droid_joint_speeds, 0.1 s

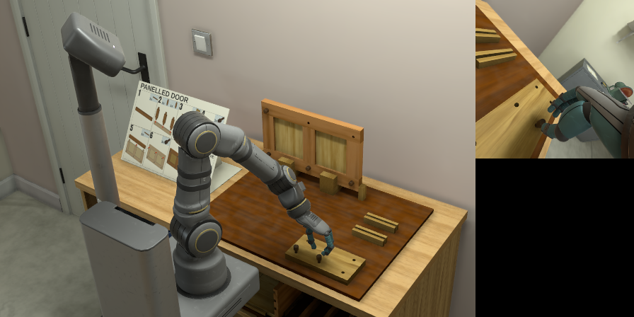R joints 20 -1 -1 142 121 -41 -64, 310 -198 80, 0 0 -100, 1 -100 0, 21, tips 13 23 104, 20 56 105, 5 57 105. Torso joints 574. Base. Camera -887 -927 1269, 65 53 -54, 60 -80 -6

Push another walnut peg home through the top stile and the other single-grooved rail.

[0.00, -0.01, 0.00, 0.00, 0.03, -0.01, 0.00, 0.73, 0.000, 0.000, 0.000, 0.000, 0.000, 0.000, 0.000, 0.000, 0.000, 0.000, 0.000, 0.000, 0.00]
